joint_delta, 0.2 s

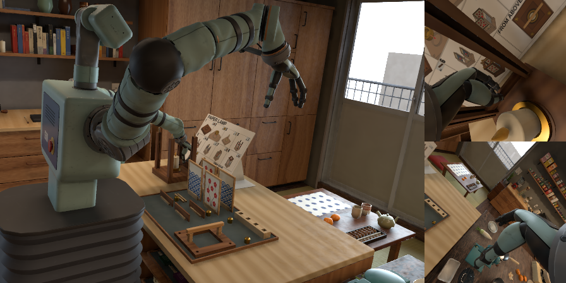R joints 36 129 -9 104 145 -81 41, 380 -407 525, 0 0 -100, 100 0 0, 81, tips 13 -10 103, 18 89 104, 3 89 105. L joints 66 55 -84 44 101 -42 15, 614 465 64, -13 14 -98, -99 -1 14, 0, tips 13 -34 104, 18 -48 104, 3 -47 103. Torso joints 305. Base. Camera -251 -1069 664, 53 80 -27, 84 -53 8

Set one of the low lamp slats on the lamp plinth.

R500500500500500500500500t500500500 L492486505480500509487499t500489496i500504498m500504498 B500500500
